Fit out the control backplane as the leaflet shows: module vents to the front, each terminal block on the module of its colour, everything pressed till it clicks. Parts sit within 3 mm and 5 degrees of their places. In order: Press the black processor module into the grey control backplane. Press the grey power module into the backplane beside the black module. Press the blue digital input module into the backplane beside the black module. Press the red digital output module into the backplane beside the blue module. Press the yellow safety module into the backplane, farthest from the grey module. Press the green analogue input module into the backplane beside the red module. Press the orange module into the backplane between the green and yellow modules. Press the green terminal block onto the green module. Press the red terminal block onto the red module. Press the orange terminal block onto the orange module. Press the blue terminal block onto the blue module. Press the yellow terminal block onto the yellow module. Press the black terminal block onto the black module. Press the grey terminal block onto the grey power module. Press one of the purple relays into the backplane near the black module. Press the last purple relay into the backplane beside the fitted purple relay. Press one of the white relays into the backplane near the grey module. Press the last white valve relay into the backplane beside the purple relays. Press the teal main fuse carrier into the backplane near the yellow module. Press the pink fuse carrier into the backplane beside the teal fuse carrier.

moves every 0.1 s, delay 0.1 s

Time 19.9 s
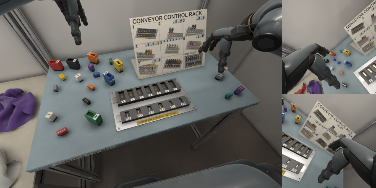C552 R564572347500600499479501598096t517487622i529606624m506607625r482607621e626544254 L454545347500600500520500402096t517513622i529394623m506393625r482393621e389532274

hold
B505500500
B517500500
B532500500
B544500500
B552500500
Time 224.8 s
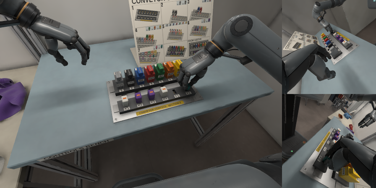C552 R546595336499600502405500470007t517533622i524557625m506556625r486543557e619567276 L444566339500600500403500477044t517483623i526423624m506423625r487460567e379541261

R500504500
hold
R501504500499500501500
hold
R500505500500500501500
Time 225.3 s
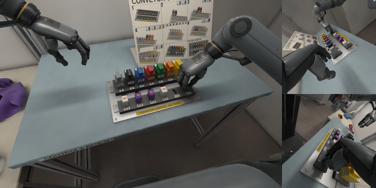C552 R546596336498600502405499470007t517533622i524557625m506556625r486543557e619567276 L444566339500600500403500477044t517483623i526423624m506423625r487460567e379541261

R500506500500499502500
R501507500
R500507500
R500508500500500501500
R500509501
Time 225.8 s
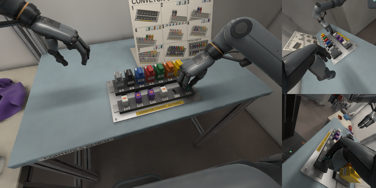C552 R546596336496600503405497469007t517533622i524556625m506556624r486543557e619568276 L444566339500600500403500477044t517483623i526423624m506423625r487460567e379541261

R500510501
R500511501t506540478i498477488m500479487
R500511501500499501500
hold
R500512501
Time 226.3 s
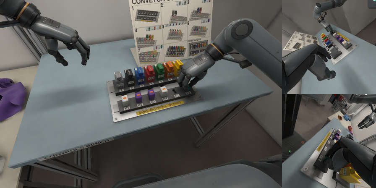C552 R546597337495600504405496468007t517533622i524557625m506556624r486543557e619569275 L444566339500600500403500477044t517483623i526423624m506423625r487460567e379541262

R500512501500500500500
R500509500
R500509499500500500500
R500510500
R501511500
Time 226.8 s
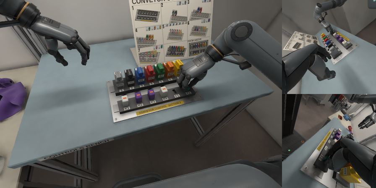C552 R546598337495600506405497468007t517533622i524556625m506556624r486543557e619569274 L444566339500600500403500477044t517483623i526423624m506423625r487460567e379541261

R501511500498499500500
R500501502500500500500
hold
hold
hold
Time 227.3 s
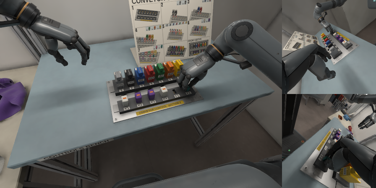C552 R546597336495600505405497468007t517533622i524557625m506556625r486543557e619569274 L444566339500600500403500477044t517483623i526423624m506423625r487460567e379541261

hold
R500501501t503528488i499484493m500485492
R500500501t501507499i500496499m500496499
R500498501t500499500i500501500m500501500
R500496501t500499500i500501500
R500487500t500499499i500502499m500501499
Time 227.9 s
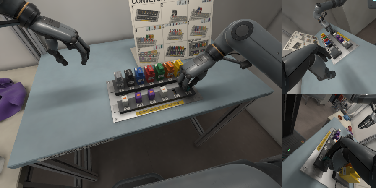C552 R546597336495600505405497468011t517531623i525559625m506558626r486543557e619569274 L444566339500600500403500477044t517483623i526423624m506423625r487460567e379541261

R500476500t500499499m500502499
R502463503499503500500t500494500i501508500m500509499r500499502
R505453507499507499500t500489501i501513500m500514500r500498506
R512455517497514499500t500492501m500511500r500497507
R520465527496522500500t500496501r500499506e501478505
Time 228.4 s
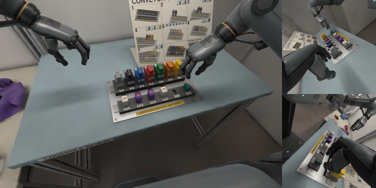C552 R548579339496600505403498476029t517523623i526569624m506569624r487541561e619564277 L444566339500600500403500477044t517483623i526423624m506423625r487460567e379541261

R525480534495527500500r500500504e502481501
R526493535495529500500
R526500535495529500500r500500502
R526501536495529501500
R526501536495529502500
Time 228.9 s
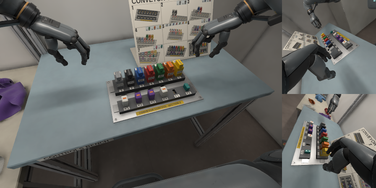C552 R561571357496600496404498527035t517521623i526572624m506572624r487541566e619555279 L444566339500600500403500477044t517483623i526423624m506423625r487460567e379541261

R527500535496529502500
R527501535496529502500
R527501535496529503500
R527501536497529503500
R527501535498529503500
